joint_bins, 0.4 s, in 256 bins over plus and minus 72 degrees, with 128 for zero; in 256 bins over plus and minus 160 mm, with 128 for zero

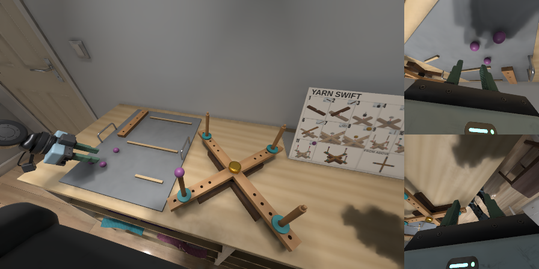R joints 122 76 -74 109 113 -111 -93, 393 -394 230, -16 18 -97, -73 -68 0, 56. L joints 136 104 -115 108 111 -57 130, 414 493 82, 42 -43 -80, 72 70 1, 40. Torso joints 399. Base. Head 14 43. Camera 197 20 489, 71 17 -68, 24 -97 0

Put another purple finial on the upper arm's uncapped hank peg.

128 128 128 128 128 128 128 130 125 126 123 126 129 135 124 92 128 128 128 128 128 128
